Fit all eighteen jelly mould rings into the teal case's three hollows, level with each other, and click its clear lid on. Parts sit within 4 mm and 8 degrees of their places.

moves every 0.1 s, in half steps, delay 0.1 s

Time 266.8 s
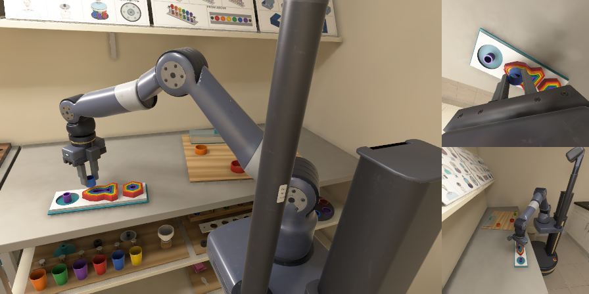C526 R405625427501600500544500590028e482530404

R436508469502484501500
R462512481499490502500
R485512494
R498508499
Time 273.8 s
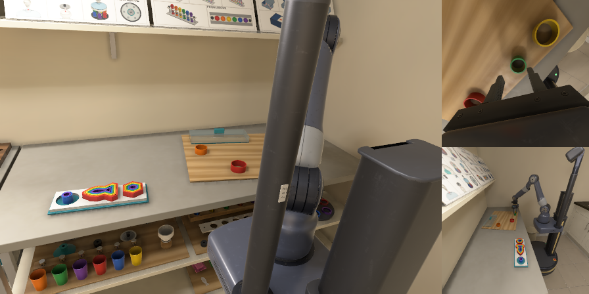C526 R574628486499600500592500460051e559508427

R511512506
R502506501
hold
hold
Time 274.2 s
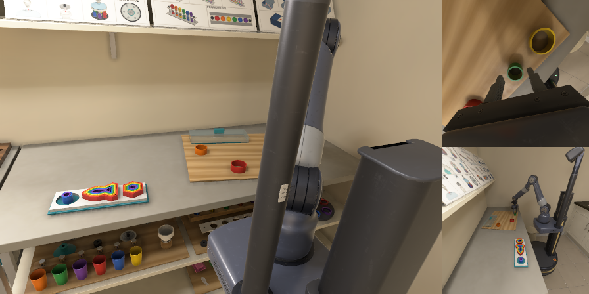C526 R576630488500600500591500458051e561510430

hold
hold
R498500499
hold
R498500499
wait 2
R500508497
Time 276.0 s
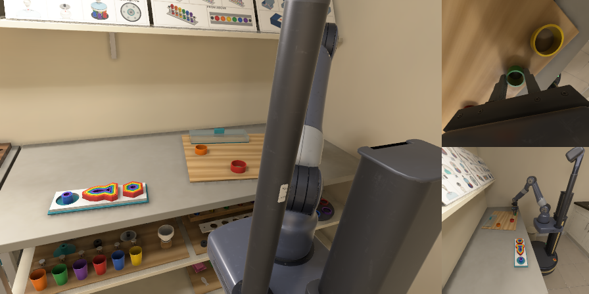C526 R575636487500600500591500458037e562513433

R480466493500494500500
R452452481500486500500
R423448469500480500500
R397464460500474500500
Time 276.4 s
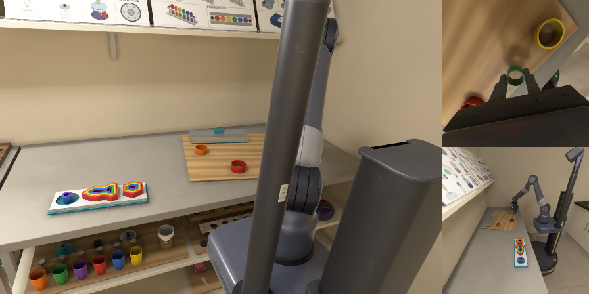C526 R570630486500600501593500463037e559509428

R377484454499468502500
R371496452499466502500
R367500450499464502500
R367500450499464502500
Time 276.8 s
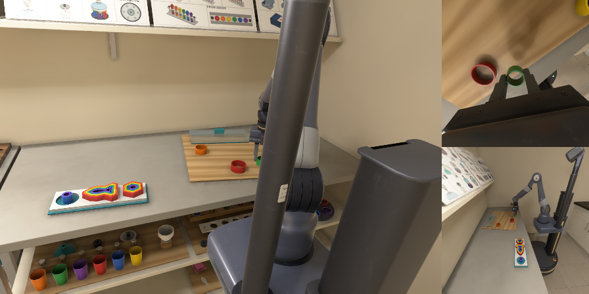C526 R545625477501600500599499484037e548504418

R368500453499466502500
R369500451499466502500
R367500450500464503500
R365500450500464503500
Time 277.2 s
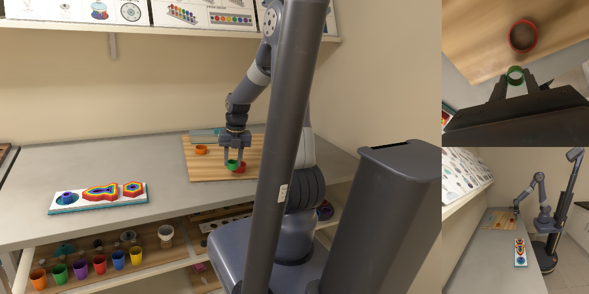C526 R517625466501600500599499510037e538503413

R366500452499466502500
R368500453499466502500
R368500453499466502500
R366500452499464502500
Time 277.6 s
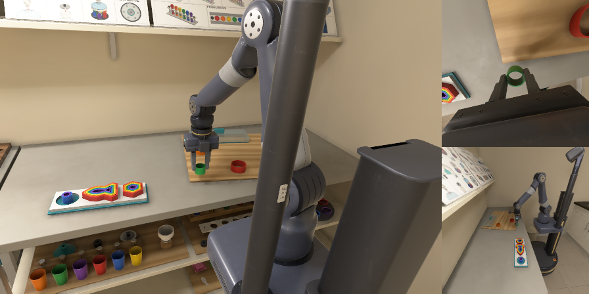C526 R488625456501600501593499536037e526504411

R368500453499464502500
R369500451499466502500
R369500451499466502500
R368498453500466503500
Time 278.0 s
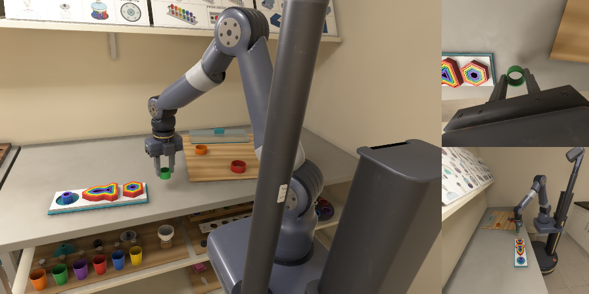C526 R459625445501600501581499559036e511509409

R368498453500466503500
R368500453499464502500
R368500453499464502500
R369498454500466500500
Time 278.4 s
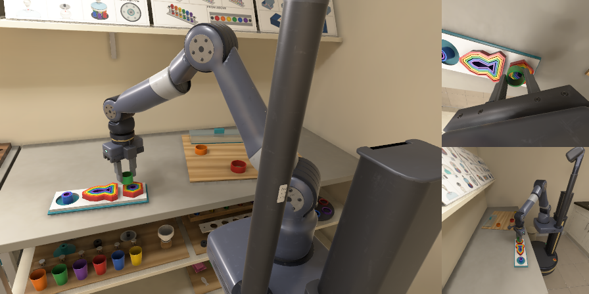C526 R430625435500600501563499578036e495518406

R374498455500468500500
R384502458500468503500
R402506464500472503500
R434508475499482502500
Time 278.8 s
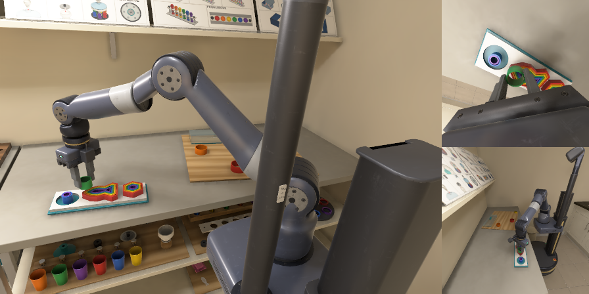C526 R403625425501600501541499591036e479534403

R462514487499490502500
R485512494
R497508498
hold
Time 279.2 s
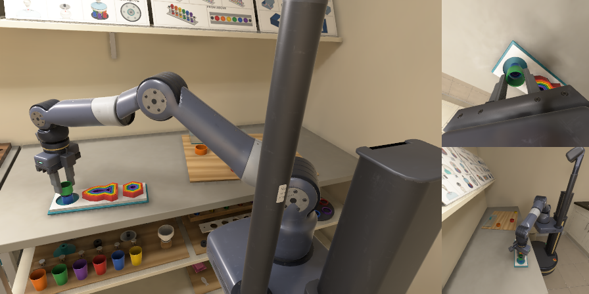C526 R392628421500600500533500595036e472544401

hold
hold
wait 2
R504498501
R506498499
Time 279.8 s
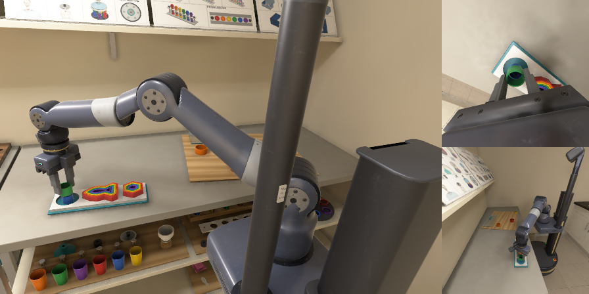C526 R392628421500600500533500594036e472545401

hold
hold
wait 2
R501502498502500501500
R501504498
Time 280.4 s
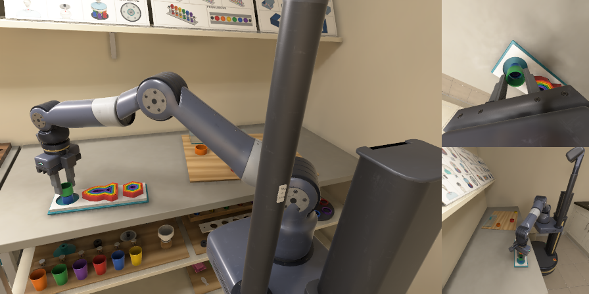C526 R393628421500600500533500594036e472544401

R501506498
R503508500
R503508500
R503508500
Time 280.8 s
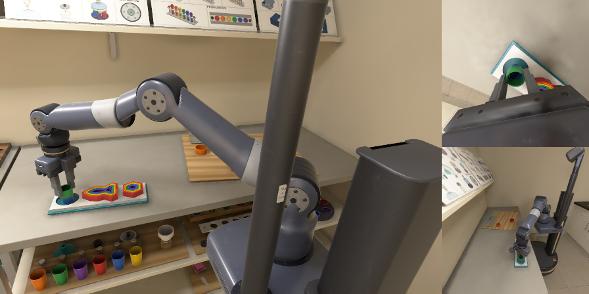C526 R393630421499600501533499594036e472544401

R503508500
R503508500
R503508500
R503508500
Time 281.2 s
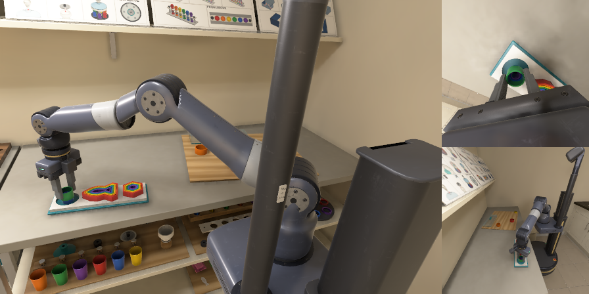C526 R393632421499600501533499594036e471545401

R503508500
R503508500
R502508501
R500508500
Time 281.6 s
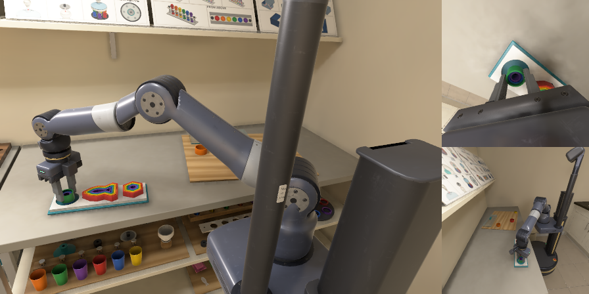C526 R393635421499600501533499594036e471546401

R501508498
R503506500
R503502500
R503498500
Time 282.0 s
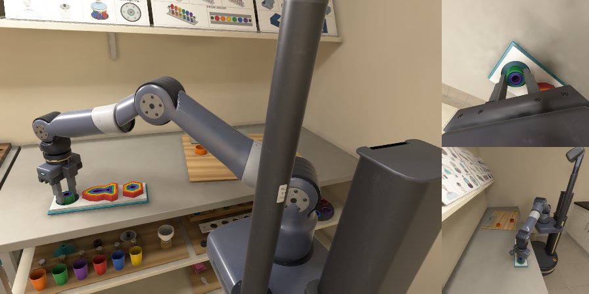C526 R393636421499600501533500594036e470547401

hold
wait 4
R503498500500500500510
hold
hold
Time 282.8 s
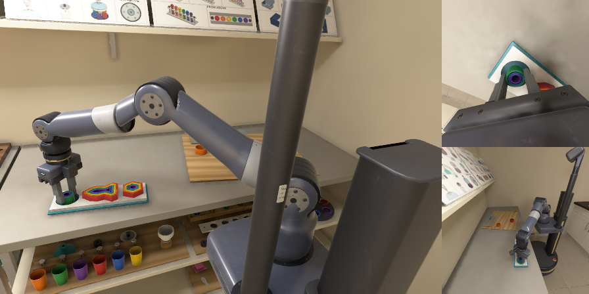C526 R393636421499600501533499594041e471547401

hold
R503488500
R504472501
R516456505500504500500
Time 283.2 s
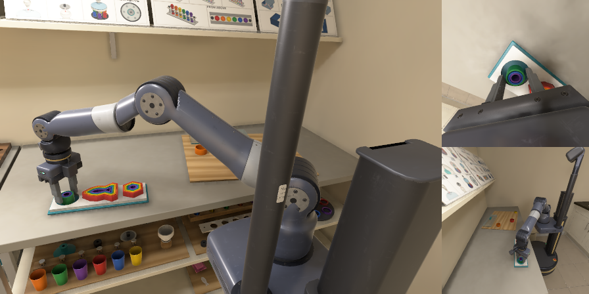C526 R393634421499600501533499594046e471546401

R536448509500508500500
R563454520500514500513
R594474531500522500500
R615490540500526500500
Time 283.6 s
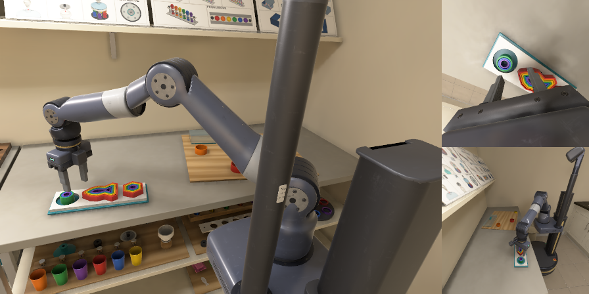C526 R402625424499600501540499591057e477536402

R629496545500530500500
R631498546500530500500
R632500544498530499500
R633500543498532499500
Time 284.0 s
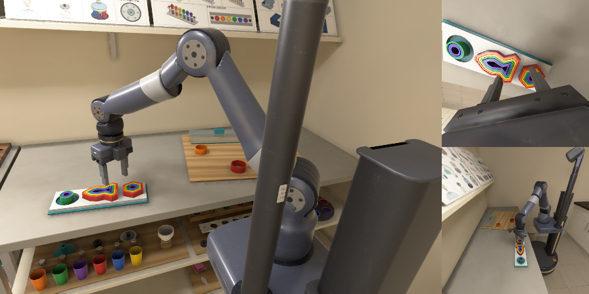C526 R430624434499600501559500580059e494520405

R632498544500532500500
R633498546501530498500
R633500546500530497500
R631500546498530499500
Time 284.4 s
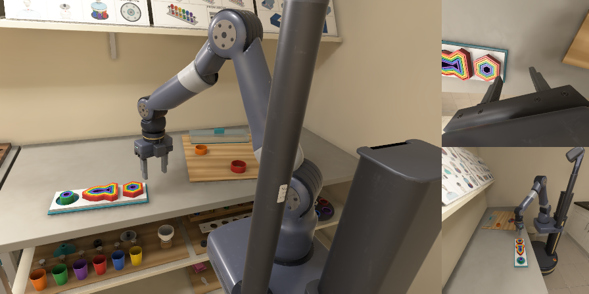C526 R459624444499600501577500564059e510510408

R631498546500530500500
R632498547501532498500
R635500547501532498500
R633500546501530498500
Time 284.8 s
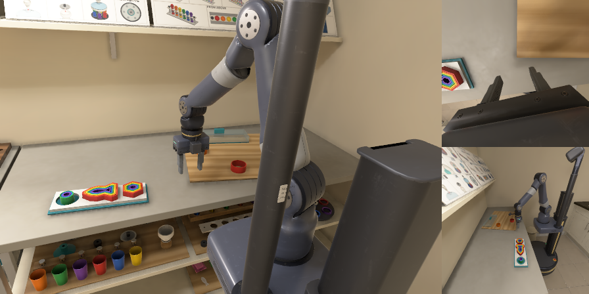C526 R487624454499600500590501544059e525504409

R631500546501530498500
R634500548500530497500
R634498548500530497500
R634498548501532498500
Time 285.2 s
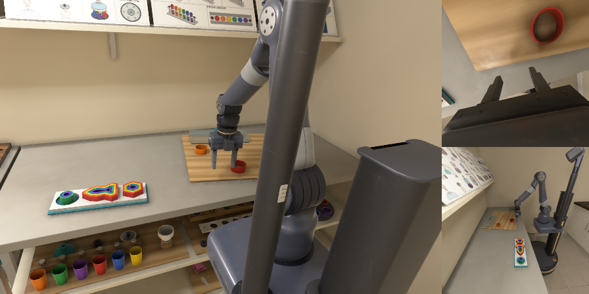C526 R516625463499600500597501523059e537502411

R632500547501532498500
R634500548500530497500
R633498550500530497500
R635498550501530498500
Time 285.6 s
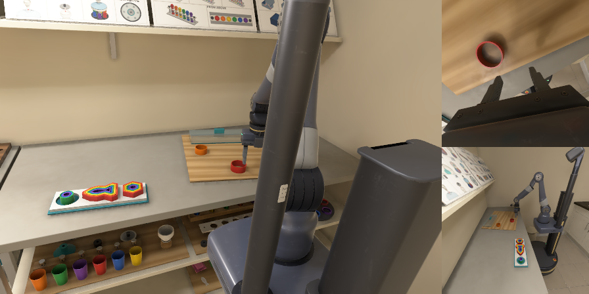C526 R544624473499600500600501499059e547502415

R634500548501530498500
R632500547498530499500
R634500548498532499500
R626502545500530497500
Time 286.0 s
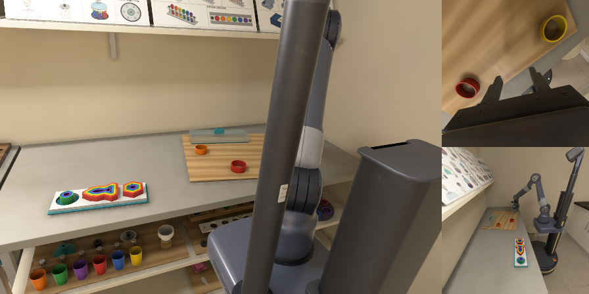C526 R573624483499600500597501476059e558506422

R611504542500526497500
R589510535501520498500
R554518521501512498500
R527522510
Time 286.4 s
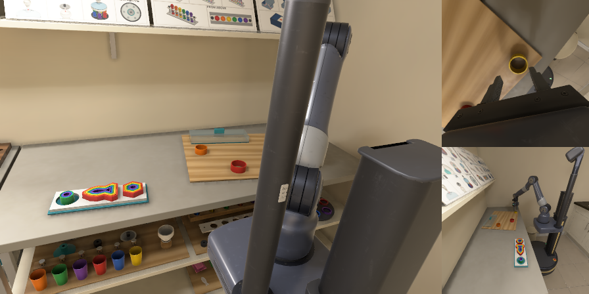C526 R594626491499600500591501459059e569512430

R511518506
R502512501
hold
hold
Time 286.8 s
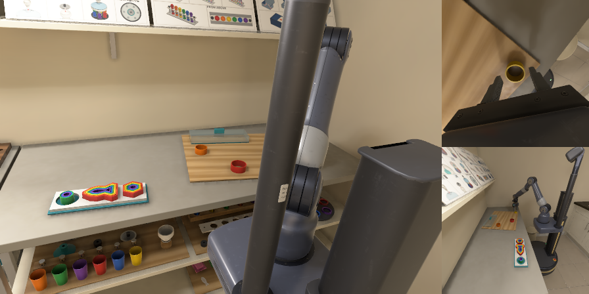C526 R596630492500600500591500458059e571515433

hold
R500498500500502500500
R500500500
R500508497
R500516497500500500493
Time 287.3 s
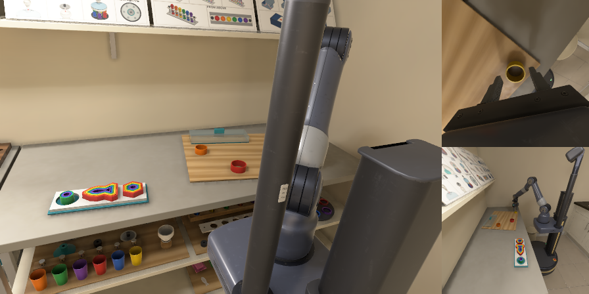C526 R596630492500600500591500458059e571515433

R498522499
R500526500
R500520500
R501510498500500500485
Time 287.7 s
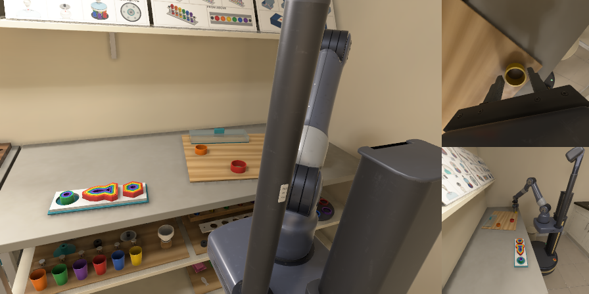C526 R596635492500600500591500458052e572517436

hold
hold
R498500499
R497498498
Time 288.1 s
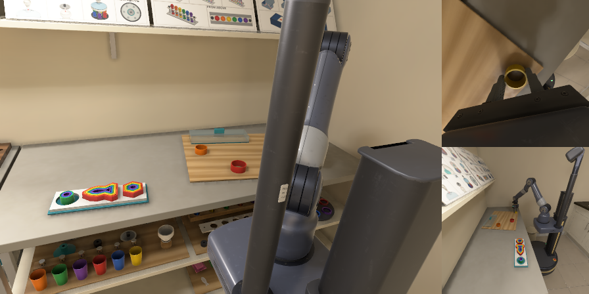C526 R596636492500600500591500458045e573517436

R491484496500498500490
R480464493500494500500
R455450483501488498500
R425448473500482500500
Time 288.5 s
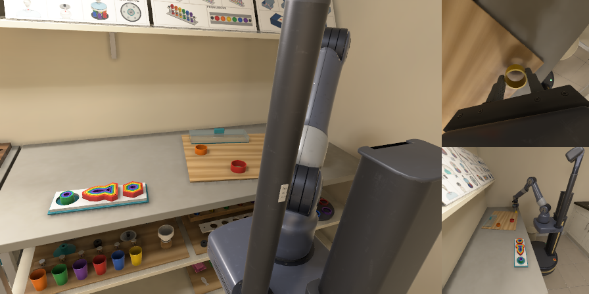C526 R593631491500600500592500461044e571515434

R399464464500478500500
R383484459500472500500
R375496456499470502500
R372498454499470502500
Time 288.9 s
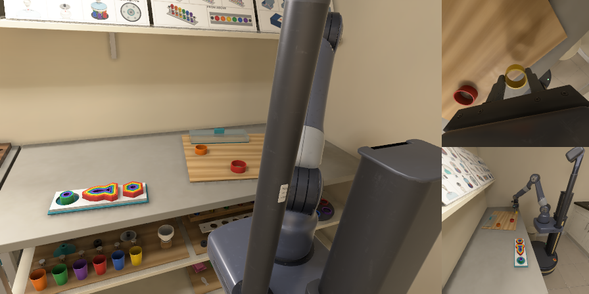C526 R571625483501600500598499478044e559507424

R374500455499470502500
R374500455500470503500
R374500455500470503500
R371500455499470502500
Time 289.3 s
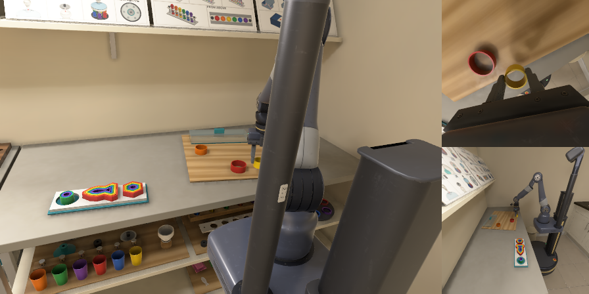C526 R543625473501600500600499500044e548503417

R373500456499470502500
R371500455499470502500
R371500455500470503500
R371500455500470503500
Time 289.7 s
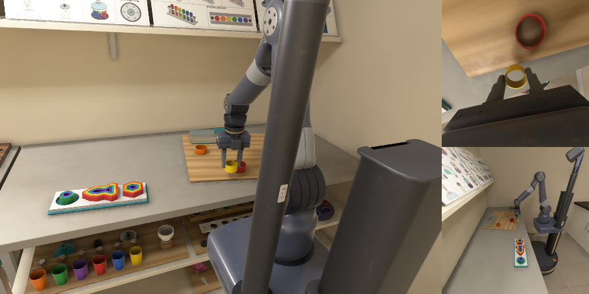C526 R515625463501600500597499523044e539502412

R373498456499470502500
R373498456499470502500
R374500458499470502500
R373500456499470502500
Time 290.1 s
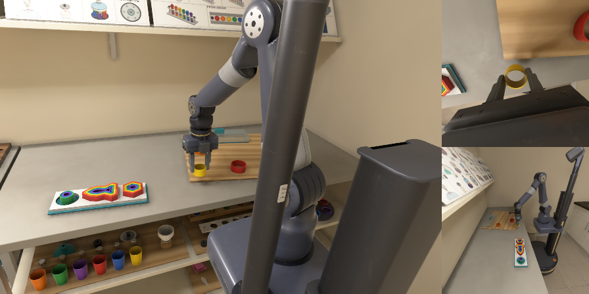C526 R488625454501600501590499544044e528503410

R373500456499470502500
R373498456499470502500
R370498457499470502500
R373500456499470502500
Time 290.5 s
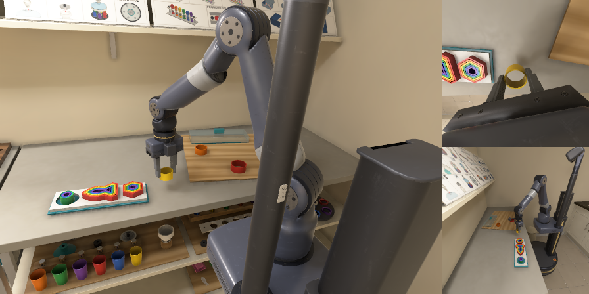C526 R460625444501600500578499563044e514508409

R373500456499470502500
R373498456500470503500
R373498456500470503500
R373500456499470502500
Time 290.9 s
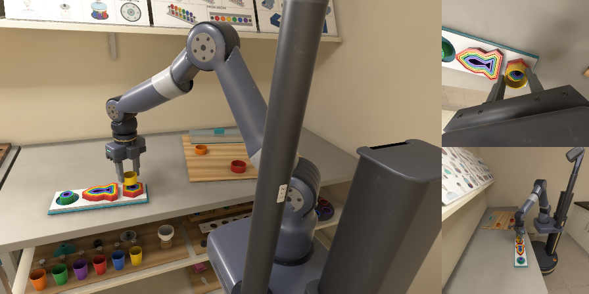C526 R432625435500600501561499579044e499516406

R375500456499470502500
R380498457500470500500
R389500461502472501500
R404504468500478503500
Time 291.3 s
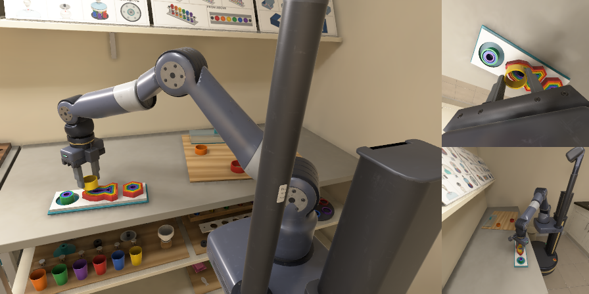C526 R405625425501600500542499591044e482530403

R436510479499484502500
R464514488499490502500
R486512495
R497508498
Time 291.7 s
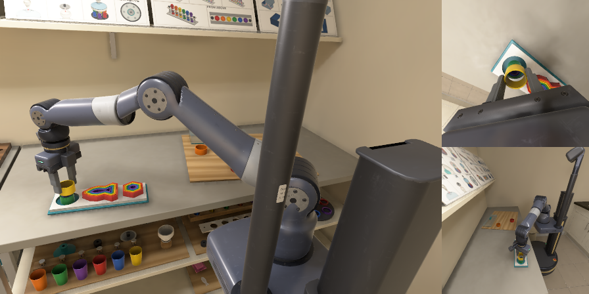C526 R393627421500600500532500595044e472544402

hold
hold
hold
R503500500
hold
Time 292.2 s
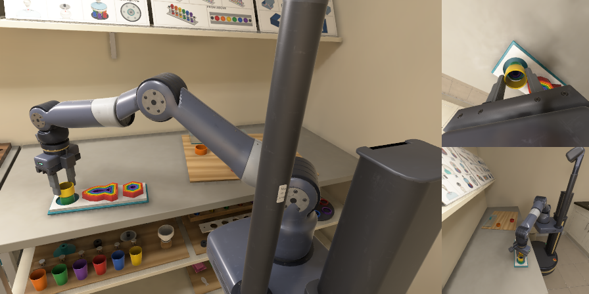C526 R392628421500600500532500595044e472545401

R501504498
R501506498
R503508500
R503508500
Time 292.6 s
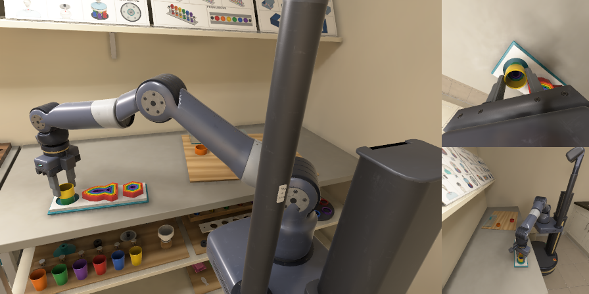C526 R392630421500600500532500595044e471545401

R503508500
R503508500
R503508500
R503508500
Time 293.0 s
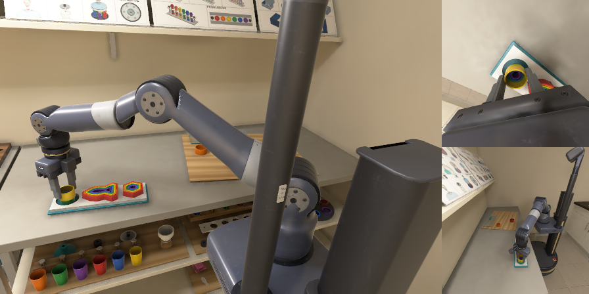C526 R392632421500600500532500595044e471546402

R503508500
R501508498
R501508498
R500508500
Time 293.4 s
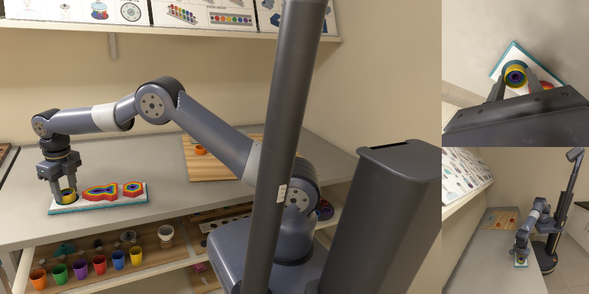C526 R392634421500600500532500595044e471547402

R502506501
R503506500
R503506500
hold
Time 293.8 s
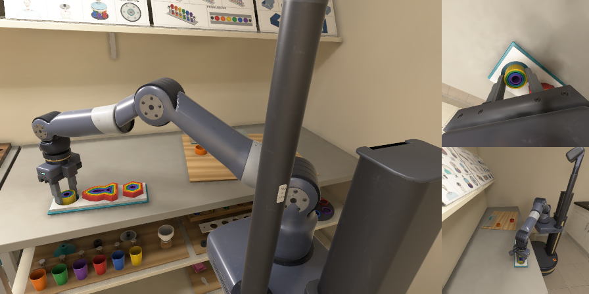C526 R392636421500600500532500595044e470548402

R503498500
hold
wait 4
R503498500500500500510
hold
